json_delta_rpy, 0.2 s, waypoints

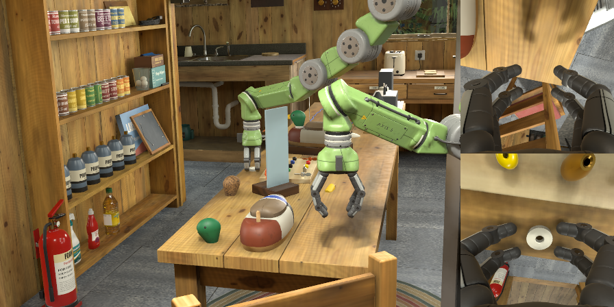R 319 -694 801, 0 -1 -100, 43 90 -1, 48, tips 19 -33 133, 18 32 132, -18 31 131, -18 -31 131. L 440 101 911, 2 1 -100, -89 45 -1, 43, tips 18 30 147, 18 -29 147, -18 -29 146, -18 30 147. Base. Camera 1131 1282 1375, -34 -91 -23, -93 35 -4

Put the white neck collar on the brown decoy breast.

{"right": {"position": {"x": -0.9, "y": 3.1, "z": -5.2}, "rotation": {"roll": 0.3, "pitch": -0.2, "yaw": 0.0}, "grip": 0.33, "thumb": {"thumb_x": 0.0, "thumb_y": 0.8, "thumb_z": 4.9}, "index": {"index_x": 0.0, "index_y": -6.8, "index_z": -2.7}, "middle": {"middle_x": 0.0, "middle_y": -6.2, "middle_z": -2.1}, "ring": {"ring_x": 0.0, "ring_y": 7.0, "ring_z": -2.1}}, "left": {"position": {"x": -0.1, "y": 0.2, "z": 0.0}, "index": {"index_x": 0.0, "index_y": 0.0, "index_z": 0.1}, "middle": {"middle_x": 0.0, "middle_y": 0.4, "middle_z": -0.5}, "ring": {"ring_x": 0.0, "ring_y": -0.1, "ring_z": 0.1}}, "base": {"forward": 0.1, "left": 0.1, "turn_left": 0.0}}
